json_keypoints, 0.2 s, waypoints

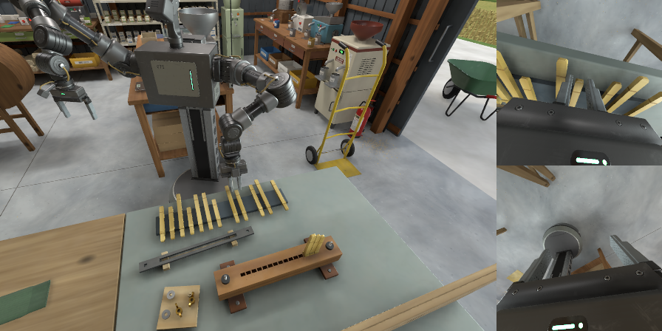R 409 -333 270, 0 0 -100, 0 -100 0, 110. L 530 341 33, 27 12 -96, -39 92 0, 26. Base. Camera 1182 439 769, -74 -5 -67, -9 100 3
{"right": {"points": [408.5, -333.1, 390.2, 408.5, -268.0, 270.3, 408.5, -398.0, 270.2]}, "left": {"points": [497.4, 326.6, 148.0, 521.1, 361.6, 33.4, 538.8, 319.4, 33.3]}, "base": [0.0, 0.0, 0.000]}

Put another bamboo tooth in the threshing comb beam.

{"right": {"points": [408.9, -332.6, 390.3, 408.9, -267.6, 270.3, 408.9, -397.6, 270.3]}, "left": {"points": [496.8, 327.9, 137.6, 526.4, 350.8, 23.1, 534.2, 332.3, 23.2]}}
